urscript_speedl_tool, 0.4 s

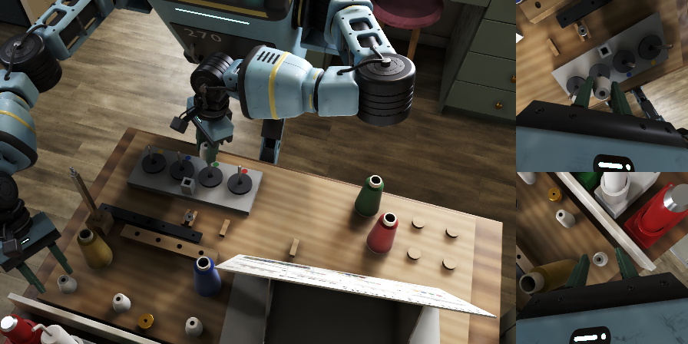R -400 889 382, 34 86 -37, -74 0 -67, 48. L -113 833 651, -15 98 -8, -56 -2 83, 32. Base. Camera 966, 0 81 58, 100 0 0

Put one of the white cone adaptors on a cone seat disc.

speedl(in_tool([0.000, 0.000, 0.000, 0.00, 0.00, 0.00]), a=5) # right
rq_move(144) # right
speedl(in_tool([-0.004, -0.002, 0.044, 0.00, 0.00, 0.00]), a=5) # left
rq_move(254) # left
set_base([0.000, 0.000, 0.000])
